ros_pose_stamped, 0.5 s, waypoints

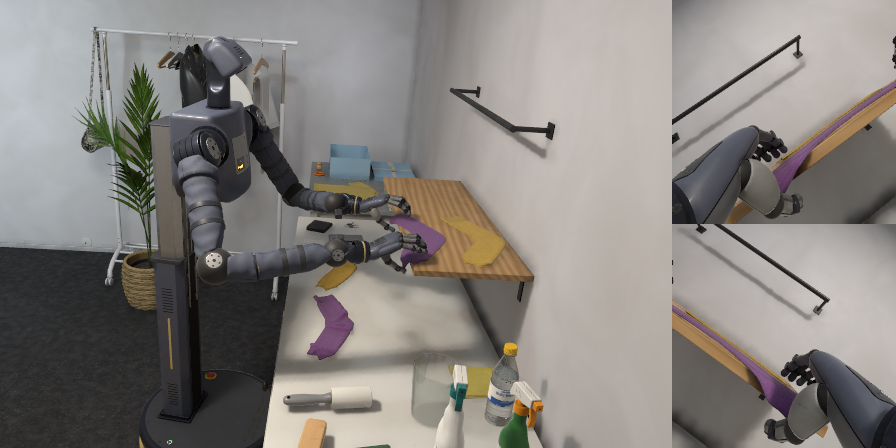R 684 -248 421, 76 30 -58, 54 21 81, 64, tips 15 7 124, 21 87 125, 4 87 125, -13 87 122, -28 88 109. L 631 45 421, 82 -2 -58, -58 2 -82, 61, tips 15 -9 125, 21 -85 126, 4 -86 125, -13 -87 122, -27 -89 109. Base. Camera 683 -1699 1042, -14 93 -35, 98 17 6
right_pose: {position: {x: 0.6842, y: -0.2478, z: 0.4205}, orientation: {x: 0.500, y: 0.735, z: 0.379, w: 0.257}}
right_gripper: {position: 0.0643}
right_thumb: {thumb_x: 0.0148, thumb_y: 0.0074, thumb_z: 0.1242}
right_index: {index_x: 0.0210, index_y: 0.0865, index_z: 0.1255}
right_middle: {middle_x: 0.0040, middle_y: 0.0868, middle_z: 0.1253}
right_ring: {ring_x: -0.0129, ring_y: 0.0867, ring_z: 0.1216}
right_little: {little_x: -0.0276, little_y: 0.0883, little_z: 0.1095}
left_pose: {position: {x: 0.6308, y: 0.0448, z: 0.4214}, orientation: {x: -0.618, y: 0.638, z: -0.329, w: 0.321}}
left_gripper: {position: 0.0614}
left_thumb: {thumb_x: 0.0148, thumb_y: -0.0092, thumb_z: 0.1246}
left_index: {index_x: 0.0210, index_y: -0.0854, index_z: 0.1256}
left_middle: {middle_x: 0.0038, middle_y: -0.0858, middle_z: 0.1252}
left_ring: {ring_x: -0.0129, ring_y: -0.0865, ring_z: 0.1215}
left_little: {little_x: -0.0274, little_y: -0.0885, little_z: 0.1091}
base: {forward: 0.0000, left: 0.0000, turn_left: 0.000}

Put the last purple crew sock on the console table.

right_pose: {position: {x: 0.6822, y: -0.2484, z: 0.4302}, orientation: {x: 0.500, y: 0.735, z: 0.379, w: 0.258}}
right_gripper: {position: 0.0404}
right_thumb: {thumb_x: 0.0154, thumb_y: 0.0206, thumb_z: 0.1237}
right_index: {index_x: 0.0210, index_y: 0.0775, index_z: 0.1255}
right_middle: {middle_x: 0.0041, middle_y: 0.0798, middle_z: 0.1253}
right_ring: {ring_x: -0.0129, ring_y: 0.0787, ring_z: 0.1216}
right_little: {little_x: -0.0275, little_y: 0.0823, little_z: 0.1093}
left_pose: {position: {x: 0.6285, y: 0.0456, z: 0.4312}, orientation: {x: -0.617, y: 0.639, z: -0.329, w: 0.321}}
left_gripper: {position: 0.0436}
left_thumb: {thumb_x: 0.0157, thumb_y: -0.0192, thumb_z: 0.1239}
left_index: {index_x: 0.0210, index_y: -0.0778, index_z: 0.1255}
left_middle: {middle_x: 0.0039, middle_y: -0.0800, middle_z: 0.1253}
left_ring: {ring_x: -0.0129, ring_y: -0.0800, ring_z: 0.1215}
left_little: {little_x: -0.0272, little_y: -0.0811, little_z: 0.1092}
